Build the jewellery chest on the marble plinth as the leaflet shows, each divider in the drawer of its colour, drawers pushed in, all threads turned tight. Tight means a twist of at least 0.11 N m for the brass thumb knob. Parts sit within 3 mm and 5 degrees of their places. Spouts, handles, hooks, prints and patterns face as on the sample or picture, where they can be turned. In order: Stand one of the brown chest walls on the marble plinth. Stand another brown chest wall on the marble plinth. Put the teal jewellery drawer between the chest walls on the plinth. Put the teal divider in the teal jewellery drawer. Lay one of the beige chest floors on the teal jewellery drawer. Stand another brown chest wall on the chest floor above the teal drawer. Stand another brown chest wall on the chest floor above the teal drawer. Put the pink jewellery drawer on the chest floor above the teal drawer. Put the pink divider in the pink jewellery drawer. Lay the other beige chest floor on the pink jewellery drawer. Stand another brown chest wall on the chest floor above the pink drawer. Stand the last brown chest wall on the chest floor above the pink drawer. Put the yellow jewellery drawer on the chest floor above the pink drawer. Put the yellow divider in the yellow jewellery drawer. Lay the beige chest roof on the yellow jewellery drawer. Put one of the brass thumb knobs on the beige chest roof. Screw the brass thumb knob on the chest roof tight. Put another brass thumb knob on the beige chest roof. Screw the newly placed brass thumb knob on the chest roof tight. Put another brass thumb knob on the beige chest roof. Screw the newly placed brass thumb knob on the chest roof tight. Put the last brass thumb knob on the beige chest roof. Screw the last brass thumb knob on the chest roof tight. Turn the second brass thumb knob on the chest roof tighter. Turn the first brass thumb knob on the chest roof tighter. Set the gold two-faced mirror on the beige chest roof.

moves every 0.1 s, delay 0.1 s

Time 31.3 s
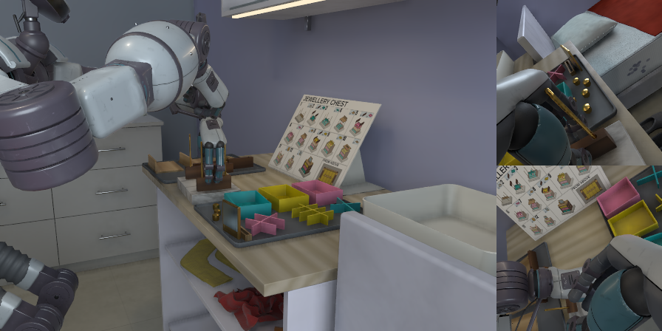C513 R464525543450534580574565518018t521539653i534577654m509577654e434523390 L475580553500600495463505593008t521458652i533430654m509429654e412522680

R499469521523517547500e497499497
R507469517522517550500e498499498
R516471512521518553500e498499498
R524475508520518556500e499499499
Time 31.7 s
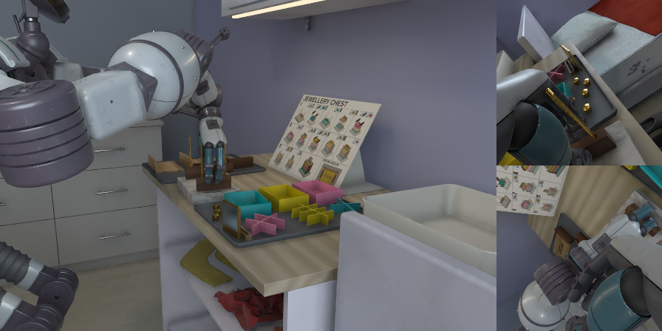C513 R463509553467478592527591532018t521539653i534577654m509577654e434522389 L475580553500600495463505593008t521458652i533430654m509429654e412523680

R532479504520519557500e499498499
R538484500520519558500e500498500
R541488496520518557500e501497501
R542492493520517556500
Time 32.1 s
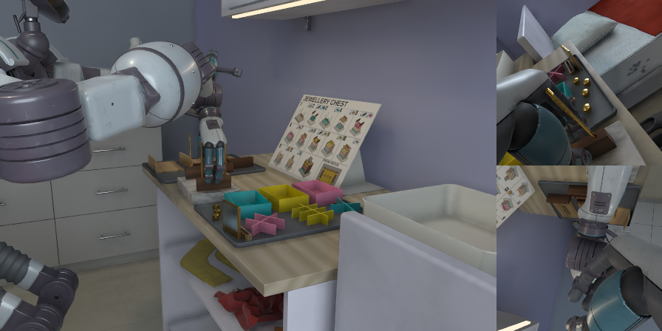C513 R478499555523448582468576557018t521539653i534577654m509577654e434521389 L475580553500600495463505593008t521458652i533430654m509429654e412523680

R542495492520517554500
R540499491521517553500
R537501490521517550500
R532505490520517548500
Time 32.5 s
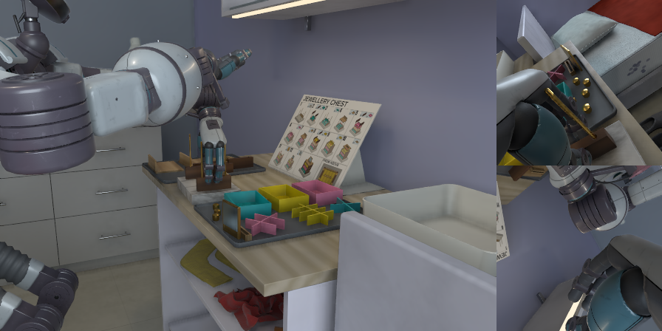C513 R497497551575468557446519582018t521539653i534577654m509577654e435519391 L475580553500600495463505593008t521458652i533430654m509429654e412523680

R527509490519517546500e509489509
R521513490518517545500e509489509
R515517490517517543500e508490507
R509520490516517541500e508490508
